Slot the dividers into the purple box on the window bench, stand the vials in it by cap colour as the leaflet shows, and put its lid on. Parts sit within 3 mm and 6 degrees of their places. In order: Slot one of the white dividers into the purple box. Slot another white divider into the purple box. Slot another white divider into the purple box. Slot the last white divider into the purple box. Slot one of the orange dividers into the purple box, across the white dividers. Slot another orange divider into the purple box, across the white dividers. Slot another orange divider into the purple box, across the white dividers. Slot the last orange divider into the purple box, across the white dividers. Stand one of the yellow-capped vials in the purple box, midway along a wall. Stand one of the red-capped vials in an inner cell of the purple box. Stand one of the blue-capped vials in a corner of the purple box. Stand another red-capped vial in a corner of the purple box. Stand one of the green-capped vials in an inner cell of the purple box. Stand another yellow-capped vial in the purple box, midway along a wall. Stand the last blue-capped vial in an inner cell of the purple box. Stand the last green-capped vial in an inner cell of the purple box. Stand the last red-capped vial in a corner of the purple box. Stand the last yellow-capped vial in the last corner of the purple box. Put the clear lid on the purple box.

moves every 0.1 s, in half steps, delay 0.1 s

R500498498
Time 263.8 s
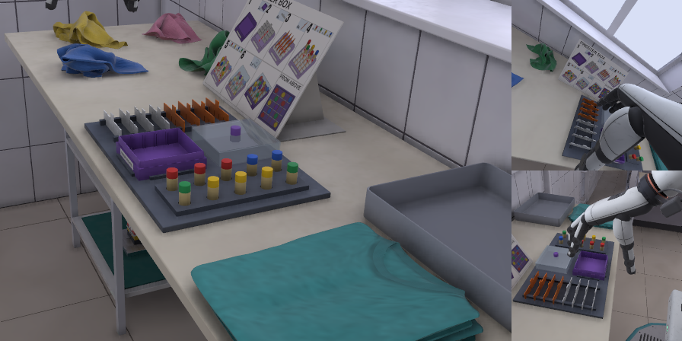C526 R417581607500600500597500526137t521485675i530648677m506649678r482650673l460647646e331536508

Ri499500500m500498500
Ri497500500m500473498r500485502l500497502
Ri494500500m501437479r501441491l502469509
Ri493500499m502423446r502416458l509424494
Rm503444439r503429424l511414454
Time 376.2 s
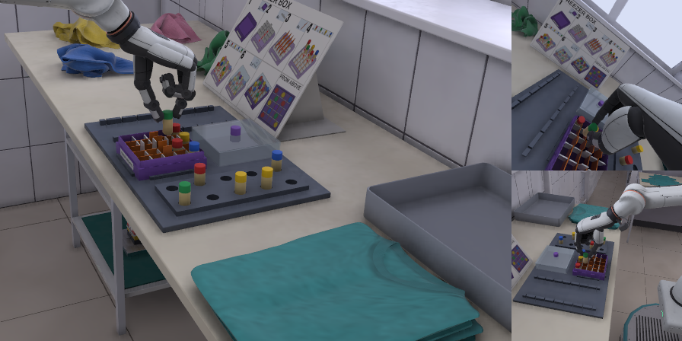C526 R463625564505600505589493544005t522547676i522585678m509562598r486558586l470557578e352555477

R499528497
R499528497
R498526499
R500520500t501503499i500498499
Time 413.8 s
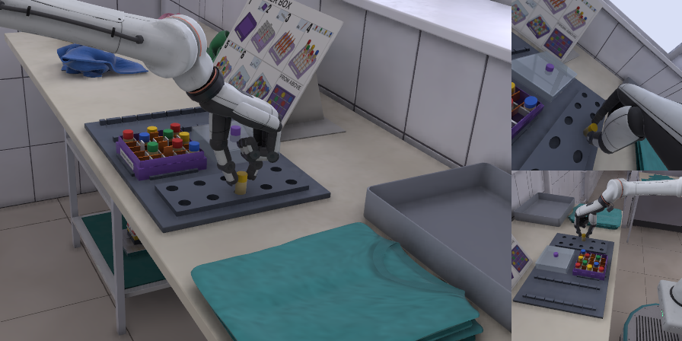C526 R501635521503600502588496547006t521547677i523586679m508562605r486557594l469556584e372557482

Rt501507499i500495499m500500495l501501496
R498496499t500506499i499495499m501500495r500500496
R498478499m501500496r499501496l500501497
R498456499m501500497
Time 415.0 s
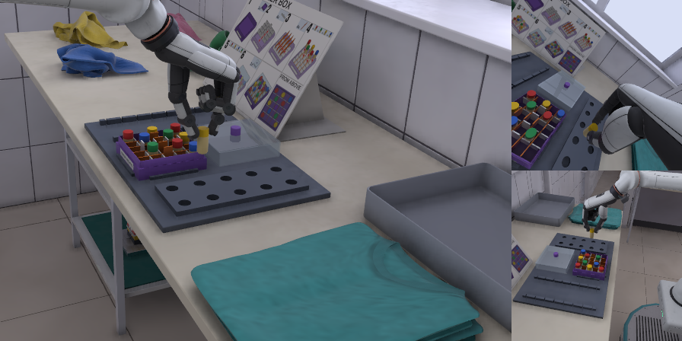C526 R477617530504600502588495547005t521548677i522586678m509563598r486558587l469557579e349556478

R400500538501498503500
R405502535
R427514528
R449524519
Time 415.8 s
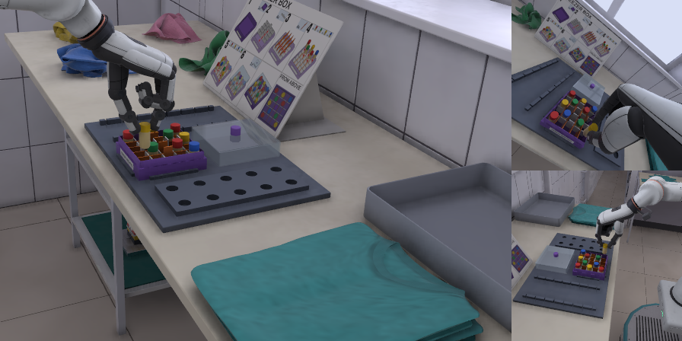C526 R455621539504600503588495547005t521548677i522586678m509563598r486558587l469557579e335558469

hold
hold
Rt499505499r500501499
R501500498
hold
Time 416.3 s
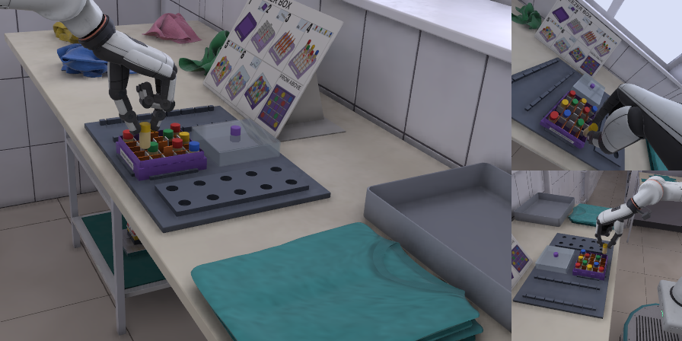C526 R455621539503600503588496547005t521548677i522586678m509563598r486558587l469557579e335558469

hold
hold
R499504497503500499500
R498510495505500498500
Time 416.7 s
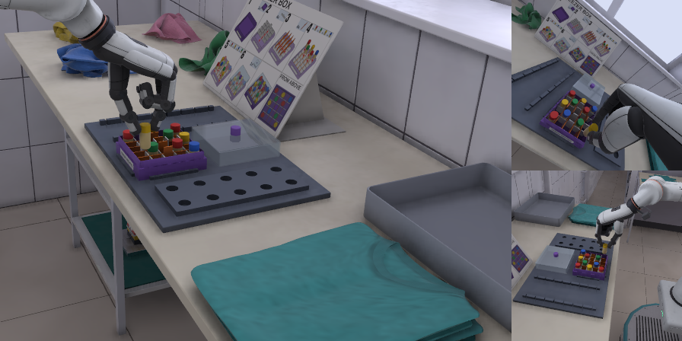C526 R455621539504600503588496547005t520548677i522586678m509563598r486559586l470557578e334558469

R498516495
R499520497503500499500
R500524500
R500526500
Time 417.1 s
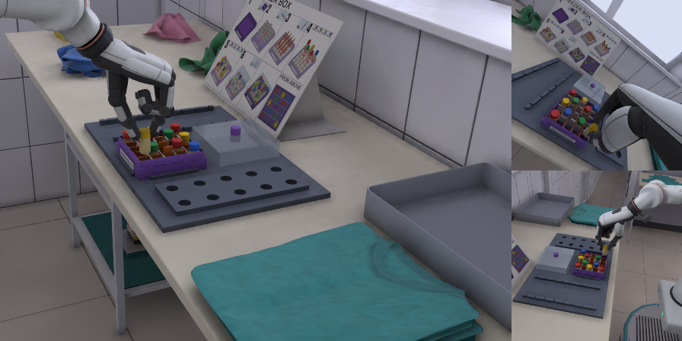C526 R454624539505600505588493547005t520548677i522586678m509563598r486559586l470557578e333559468

R500528500
R499528497
R501526498
R501522498t501504499i501496499
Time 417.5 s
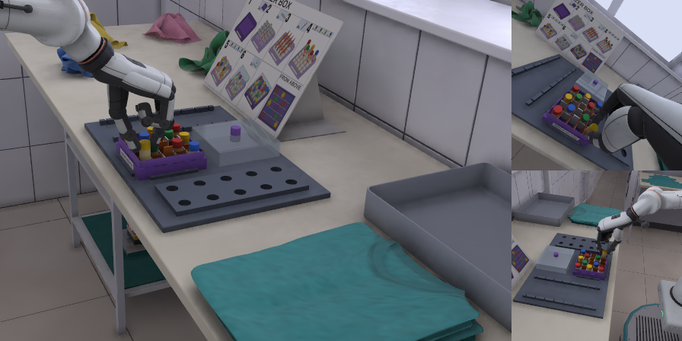C526 R455630539505600505588493547005t520548677i522586678m509563598r486559586l470557578e333559468

R500516500t500501500i500499500
R498510499t500499500i500501500
Rt500499500i500501500
Rt500498500i500502500
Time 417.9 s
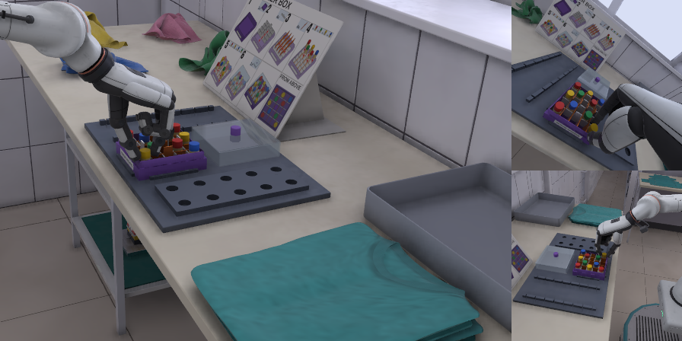C526 R454634539505600505588493547006t520547677i522586679m509563598r486559586l470557578e334559469

Rt500497500i499503500
Rt500495500i499505500m500500501r500500501l500500501
Rt501495500i499503500m500500503r500500503l500500502
Rt501498500
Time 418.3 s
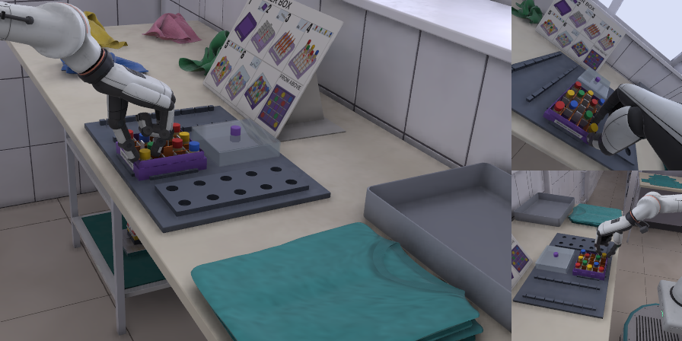C526 R454634539505600505588493547013t520543677i522590678m510563598r486559587l469557579e334559469

Rm499500503r500500503l500500502
Rm499500503r500500503l500500502
R501496498i500501499m499500503r500500503l500500502
R500476500t501494499i500506499m500500503l501500502
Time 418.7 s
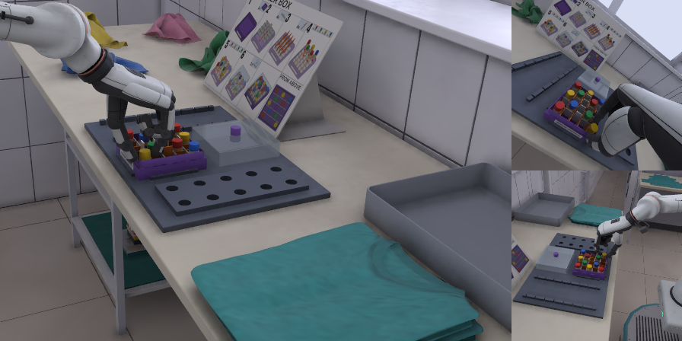C526 R454634539505600505588493547014t521541677i521591678m509562603r486558591l469557582e334559469

R505456504t501492500i500508500m500500503r500499502l501499501
R525448521l501499501
R548458540499500502500t500497500
R565478556l501499501
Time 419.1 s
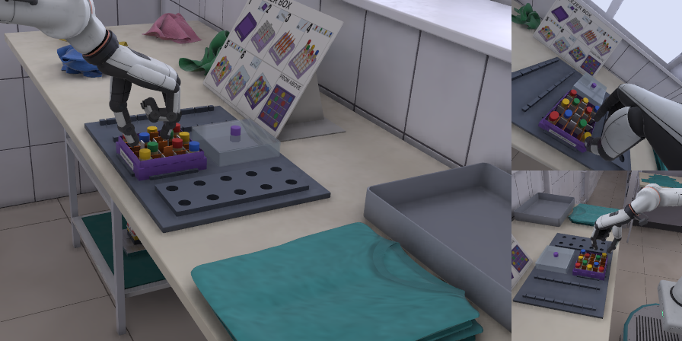C526 R458625542505600506588493547025t521534677i522598678m509562605r486558593l470556584e336558469

R575492564497500501500
R577500566
R576500568
R577500566501500498500
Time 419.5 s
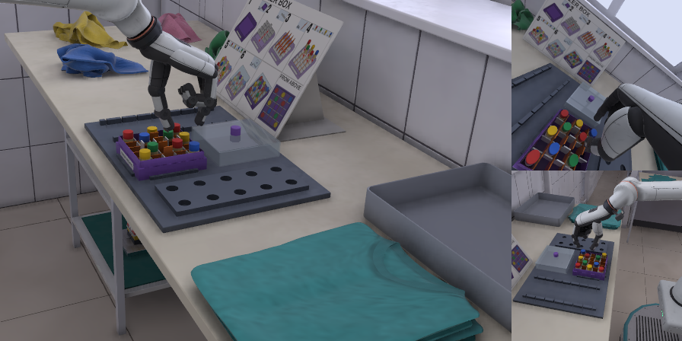C526 R474624556502600503588496547025t521534677i522599678m509562606r486557593l470555584e355555479

R579500567
R577502566501500498500
R572504561
R554518546501500496500
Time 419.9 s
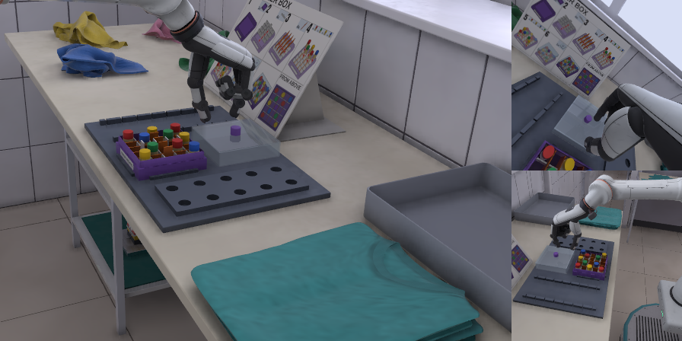C526 R493624572502600502588498547025t521534677i522599678m509562606r486557593l470555584e378560494

R533530526
R513522511
hold
R499498497
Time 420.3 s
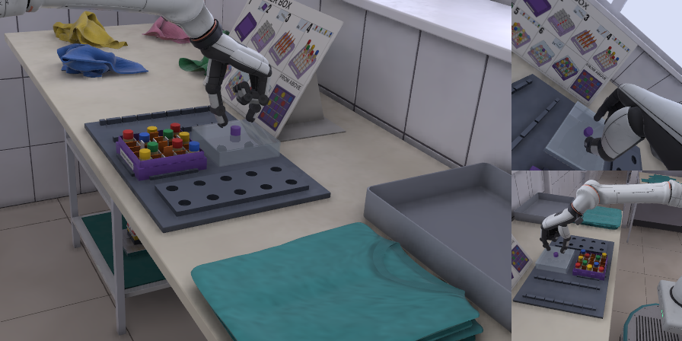C526 R497629576503600502588497547025t521534677i522599678m509562606r486557593l470555584e382562497

hold
hold
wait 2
R497498497
hold
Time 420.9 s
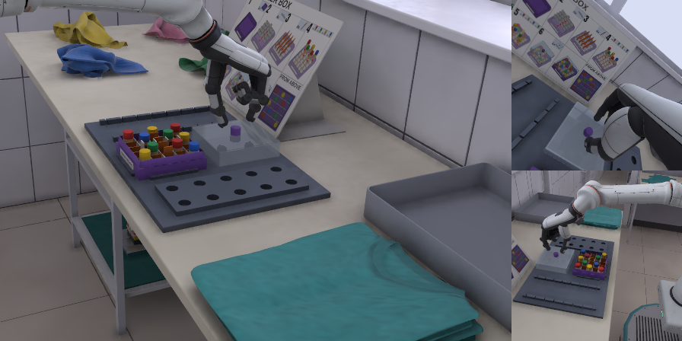C526 R497629576503600502588496547025t521534677i522599678m509562606r486557593l470555584e382562497

hold
hold
R499506497t500505500i500494500
R499516497
R498520499t500505500i500494500
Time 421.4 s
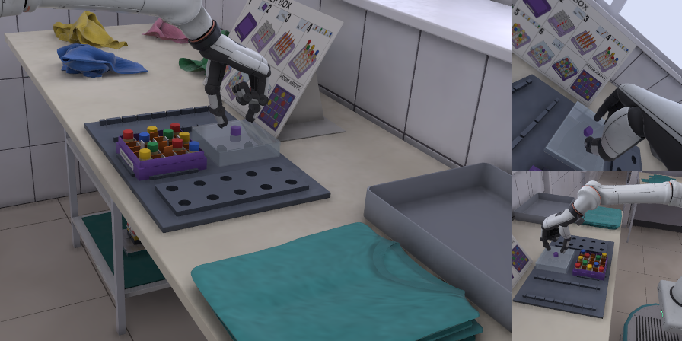C526 R497629575503600502588496547024t521535677i522598678m509562605r486557593l470555584e382561497

R498516499t500504500i500494500
R499512497t500504500i500494500
R499508497t500504500i500493500
R499504497t499504500i500493500
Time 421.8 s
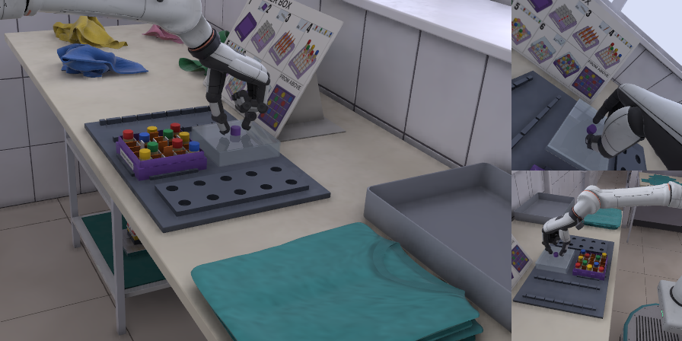C526 R497634575503600502588496547013t522542677i522589679m509562605r486557593l470555584e382562497

R498502499t500504500i501493500
R498502499498500499500t500505500i500498499
Rt500505500
Rt500501500i500495499
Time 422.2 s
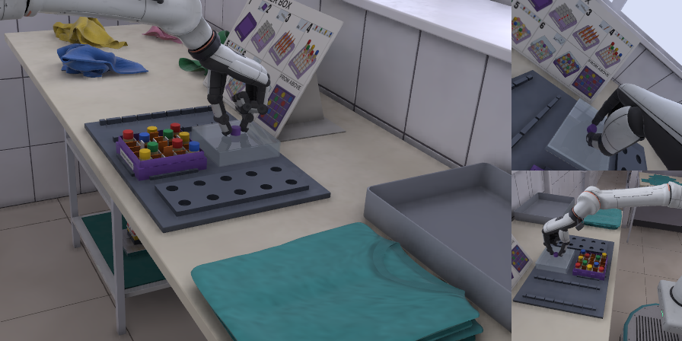C526 R497634575504600502588496547008t521545677i522585679m509562605r486557593l470555584e382562497

R499502497t500504499i501490498m500499498r500500499l500500499
Rt501505498i502488497m500499495r500500496l501500496
Rt501506498
R497500497m500500495r500500496l501501496
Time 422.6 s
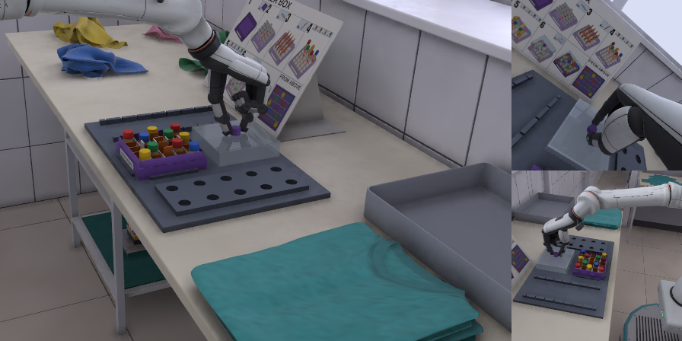C526 R497634575504600502588496547006t521546677i522584679m509562604r486557592l470555583e382562497

R497484497i501491498m500500495r500500496l501501496
R497464497
R499436497i501493498m500500496r500501496l500501497
R497424497t500505499i501495499m500500496r500501497l500501498
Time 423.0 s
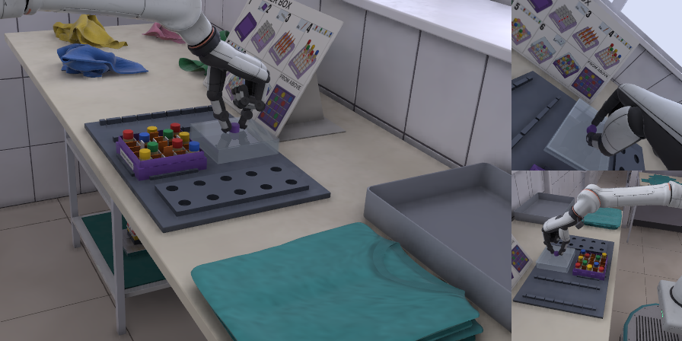C526 R497631575504600502588496547007t521544677i522582679m509562597r486557587l470556578e382562497

R477428488t500506498i501494498m500501497
R453444476t500507498r499502498l500501499
R433464462t501508498i501493498m500501498
R420484456r499502498l500501499
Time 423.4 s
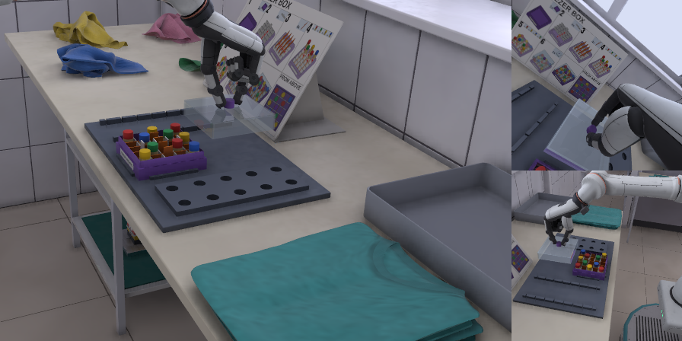C526 R492617573504600502588496547007t521544677i523582679m509563594r486558584l470558576e377560494

R412496453m500500498
R411498453
R414500454
R420504456499500504500
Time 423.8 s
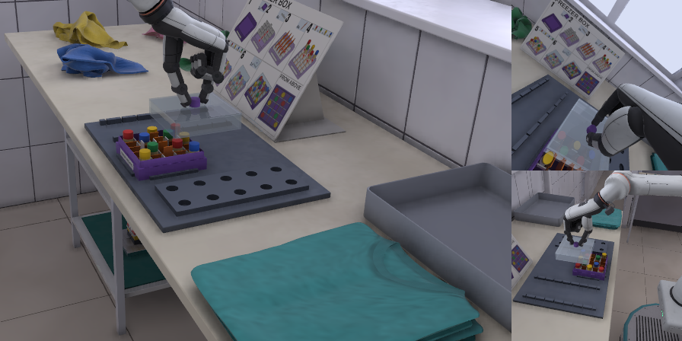C526 R474615563505600502588495547007t521544677i523582679m509563592r486560582l469559575e360556483

R438516466
R459526478
R480520489
hold
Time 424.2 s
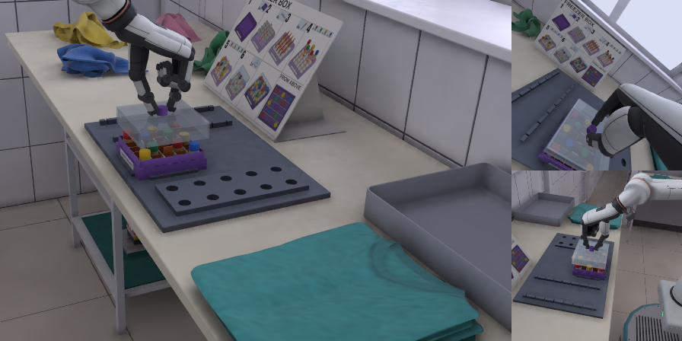C526 R461618556504600502588495547007t521544677i523582679m509563592r486560582l469559575e348556474

hold
hold
hold
hold
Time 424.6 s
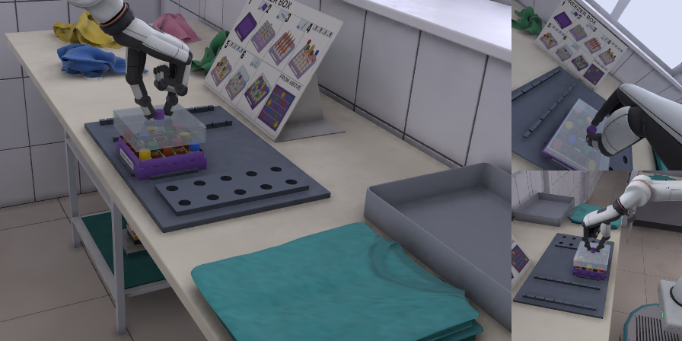C526 R460619556503600502588496547007t521544677i523582679m509563592r486560582l469559575e348556474

R503512497502500501500
R505522498502502501500
R503524497502502501500
R501516498
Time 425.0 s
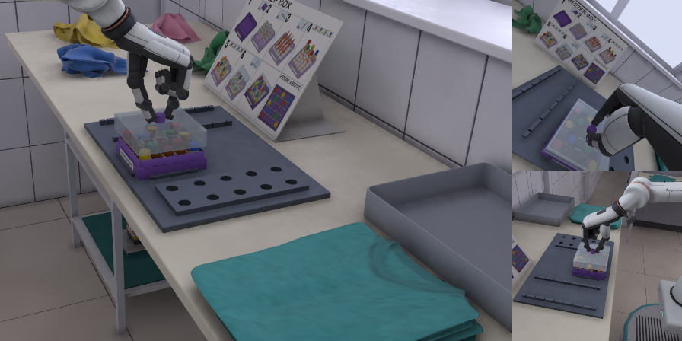C526 R461622556503600503588496547007t521544677i523582679m509563592r486560582l469559575e348556474

R501514498
R498516499
R498514499
R500512500
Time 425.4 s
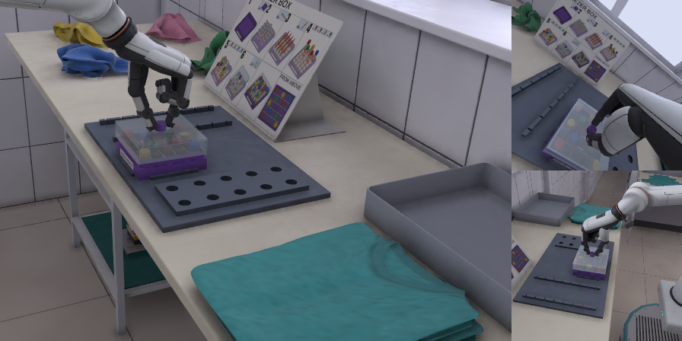C526 R461626556503600503588496547007t521544677i523582679m509563592r486560582l469559575e348556475

R501510498
R499510497t501506499i501495498r500500499
R499502497t500502500i500498500
Rt500499500i500501500r500500501
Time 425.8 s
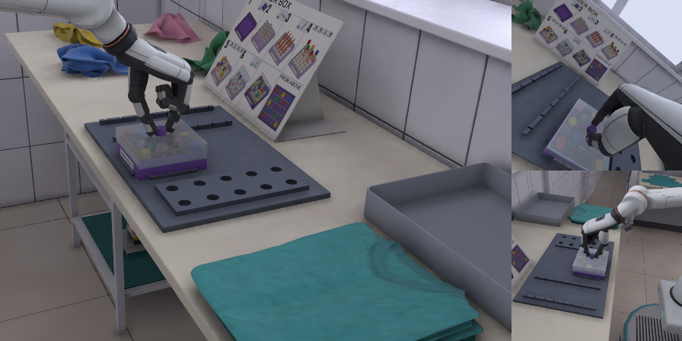C526 R461628556503600503588496547007t522544677i523582679m509563592r486560582l469559575e348556475

Rt500498500i500501500r500500501
Rt500498500i500502500
Rt500497500i500502500r500500499
R500498500t500493500i499507499m500500502r500500501l500499502
Rt500487500i499513499m500501505r500500504
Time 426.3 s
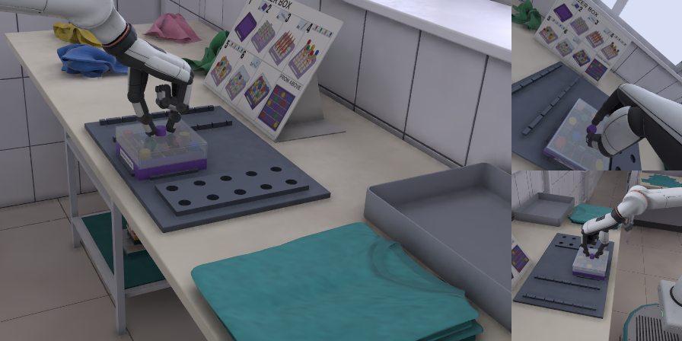C526 R461628556503600503588496547010t522543677i523585679m509563592r486560583l469559575e348556475

Rt500485500i499514500m500501506r500500505l501497505
Rt500492500i499509500m500499508r500500505l501498505
Rm500498506l500500503
R499500497t500501500m499500503r500500503l500500502
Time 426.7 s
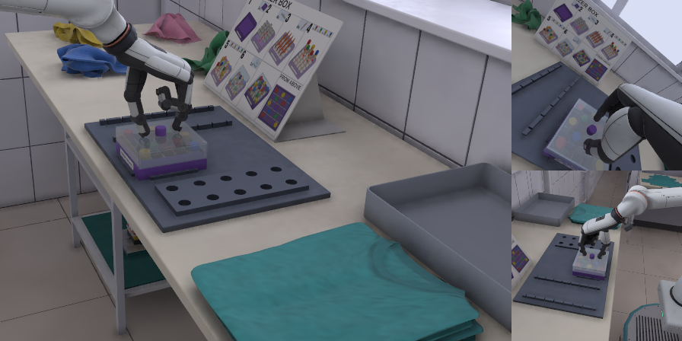C526 R461628556503600503588496547032t521528677i522599679m509564599r486559588l469556579e348556475

Rt500502500m499500503r500500503l501500502
R501496498l501500502
R501476498t500502500i500499500r500499502l501500503
R499452497t500503500i500499500m500500502r500498503
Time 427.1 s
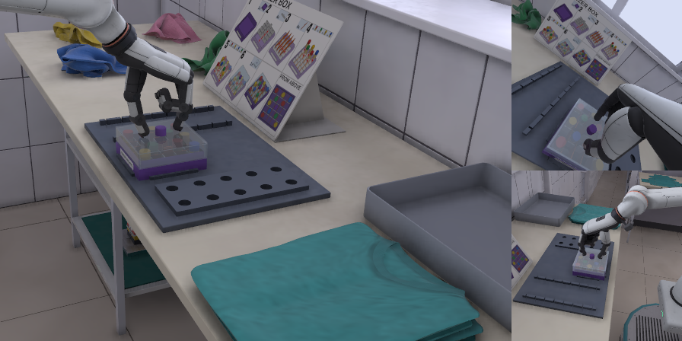C526 R461628556503600503588496547030t522530677i521600678m509562603r486559591l470556582e348556475

R497428497t500503499i500496499m500500501r500498501
R496414492t500502500i500499500m500500502r500499501
R491410476500500500500m500500501
R485412459
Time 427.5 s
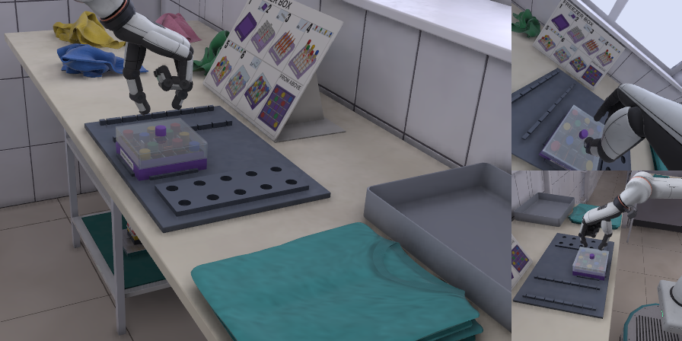C526 R460614555503600503588496546026t522533676i522598678m509562605r486557593l470556584e347556474

R476420441
R472436433
R476454441
R480466453
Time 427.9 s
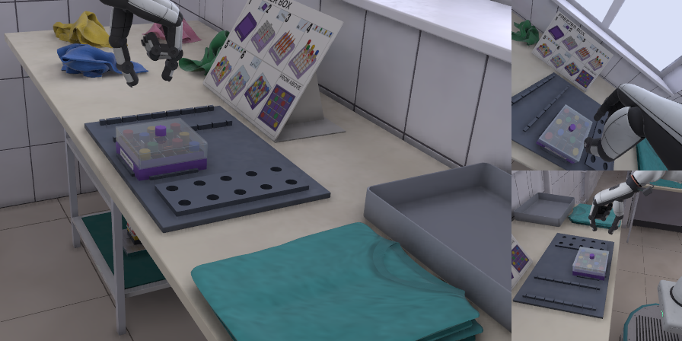C526 R456597544504600504588495546027t522533677i522600678m509562605r486557594l470556584e340557470

R490484473
hold
hold
hold
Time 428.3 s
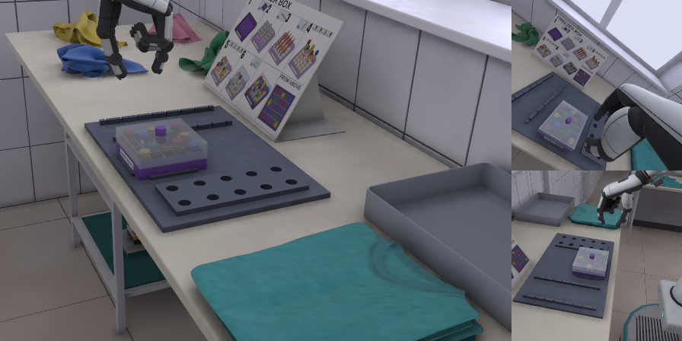C526 R453593538503600503588495546027t522533677i522600678m509562605r486557594l470556584e336558470

hold
hold
hold
hold
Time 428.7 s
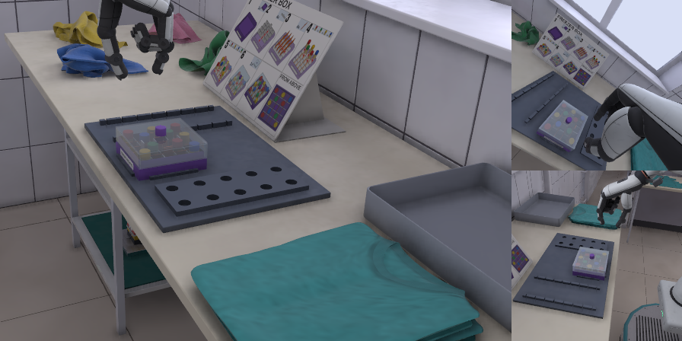C526 R453593538503600503588496546027t522533677i522600678m509562605r486557594l470556584e336558470

R501500498
hold
hold
hold
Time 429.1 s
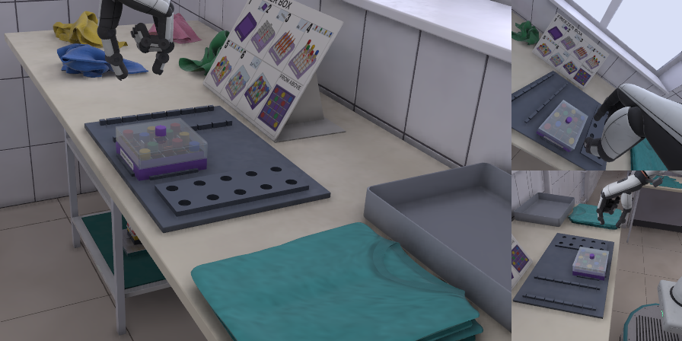C526 R453593538503600503588496546027t522533677i522600678m509562605r486557594l470556584e336558470

done
